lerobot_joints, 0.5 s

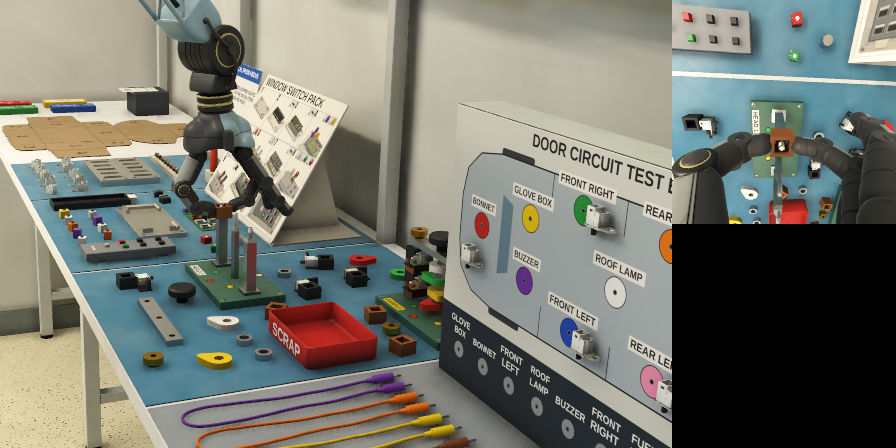R joints -19 27 -3 110 -1 39 25, 669 167 109, 8 -2 -100, 99 -14 8, 22, tips 0 -26 158, 30 94 176, 0 19 158, -30 103 173. Torso joints 449. Base. Camera -37 -1268 564, 52 80 -28, 84 -54 4
{"j1.pos": -19.0, "j2.pos": 26.9, "j3.pos": -3.4, "j4.pos": 110.0, "j5.pos": -1.0, "j6.pos": 39.1, "j7.pos": 24.9, "grip.pos": 14, "thumb_x.pos": 0.0, "thumb_y.pos": -26.0, "thumb_z.pos": 157.7, "index_x.pos": 30.3, "index_y.pos": 94.5, "index_z.pos": 175.8, "middle_x.pos": 0.0, "middle_y.pos": 18.9, "middle_z.pos": 158.4, "ring_x.pos": -30.3, "ring_y.pos": 103.4, "ring_z.pos": 173.2, "t1.pos": 448.6, "forward.pos": 0.0, "left.pos": 0.0, "turn_left.pos": 0.0}

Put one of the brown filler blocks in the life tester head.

{"j1.pos": -18.9, "j2.pos": 31.6, "j3.pos": -3.3, "j4.pos": 111.4, "j5.pos": -0.9, "j6.pos": 32.9, "j7.pos": 25.0, "grip.pos": 4, "thumb_x.pos": 0.0, "thumb_y.pos": -11.2, "thumb_z.pos": 148.9, "index_x.pos": 30.3, "index_y.pos": 94.6, "index_z.pos": 175.7, "middle_x.pos": 0.0, "middle_y.pos": -1.3, "middle_z.pos": 149.1, "ring_x.pos": -30.3, "ring_y.pos": 108.6, "ring_z.pos": 170.2, "t1.pos": 448.5, "forward.pos": -0.2, "left.pos": 0.0, "turn_left.pos": 0.0}
